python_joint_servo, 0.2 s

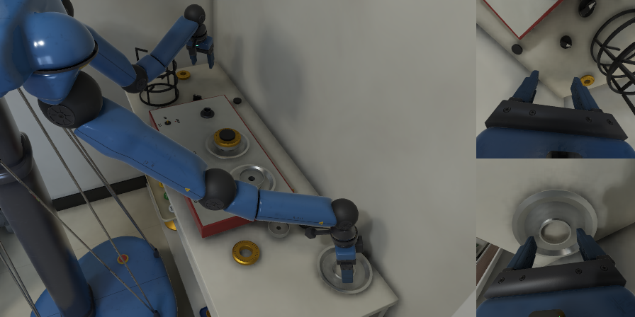R joints 25 43 41 -2 -69 6, 660 -488 30, 21 -13 -97, 50 86 0, 79. L joints 23 29 93 -6 -109 20, 578 449 184, 17 18 -97, -71 70 0, 65. Torso joints 675. Base. Camera 102 -919 1007, 31 66 -68, 92 -40 4
right.servo_j([0.430, 0.750, 0.709, -0.027, -1.211, 0.102])
right.gripper.move(0.079)
left.servo_j([0.399, 0.513, 1.625, -0.100, -1.903, 0.348])
left.gripper.move(0.065)
torso.move(0.675)
base.move(0.000, 0.000, 0.000)

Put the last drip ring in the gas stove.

right.servo_j([0.435, 0.755, 0.663, -0.017, -1.164, 0.088])
right.gripper.move(0.039)
left.servo_j([0.400, 0.512, 1.626, -0.099, -1.904, 0.347])
